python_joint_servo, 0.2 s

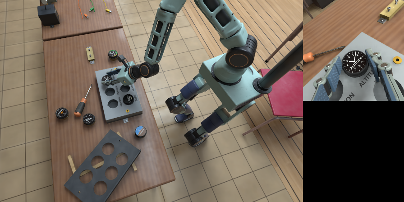R joints 51 47 37 125 41 -52 142, 548 -275 74, 56 -54 -63, -70 -71 0, 52. Torso joints 284. Base. Camera 630 289 874, -25 -39 -89, -89 45 6
arm.servo_j([0.898, 0.817, 0.652, 2.181, 0.724, -0.910, 2.476])
arm.gripper.move(0.052)
torso.move(0.284)
base.move(0.000, 0.000, 0.000)

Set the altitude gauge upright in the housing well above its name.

arm.servo_j([0.897, 0.819, 0.651, 2.180, 0.722, -0.911, 2.478])
arm.gripper.move(0.063)
